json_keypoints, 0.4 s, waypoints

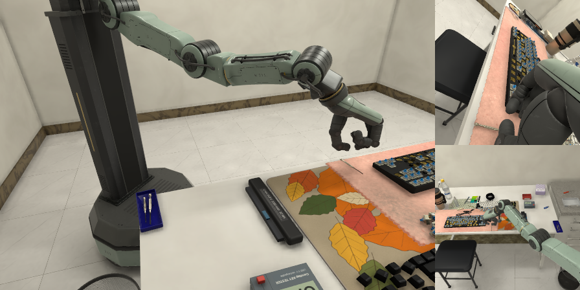R 918 -62 50, 10 -8 -99, 85 53 5, 3, tips 22 40 128, 24 72 131, 7 52 90, -13 48 80. Camera 935 -766 432, -45 74 -49, 86 50 -4
{"arm": {"points": [905.5, -52.1, 169.1, 908.4, -68.0, 49.6, 927.8, -55.8, 50.7], "thumb": [22.3, 40.3, 128.4], "index": [24.1, 72.3, 130.6], "middle": [7.5, 52.2, 89.6], "ring": [-13.5, 48.5, 79.5]}}

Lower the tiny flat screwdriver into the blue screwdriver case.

{"arm": {"points": [905.0, -53.2, 165.3, 908.2, -69.0, 45.8, 927.8, -56.6, 46.9], "thumb": [22.4, 40.3, 128.4], "index": [24.1, 72.1, 130.5], "middle": [7.4, 52.3, 89.9], "ring": [-13.4, 48.6, 78.9]}}
